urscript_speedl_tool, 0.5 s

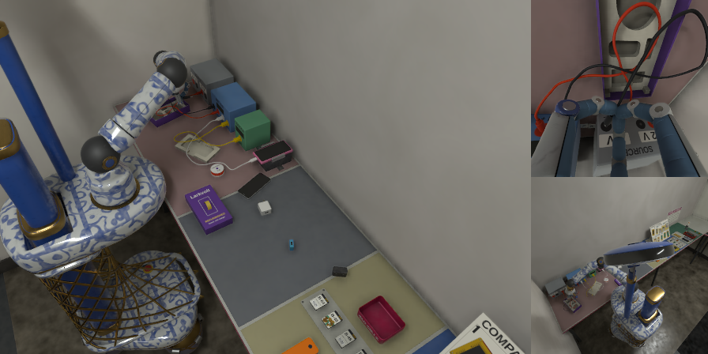R -374 1105 1521, 9 94 33, -24 -30 92, 0, tips 0 -12 134, 1 1 133, -9 4 132. Base. Camera 1180, 0 73 69, 100 0 0

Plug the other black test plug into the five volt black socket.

speedl(in_tool([-0.068, 0.010, 0.082, -0.02, -0.02, -0.22]), a=5)
rq_move(255)
set_thumb([0.000, -0.002, 0.002])
set_index([-0.002, -0.002, -0.001])
set_middle([0.002, -0.002, -0.001])
set_base([0.000, 0.000, 0.000])
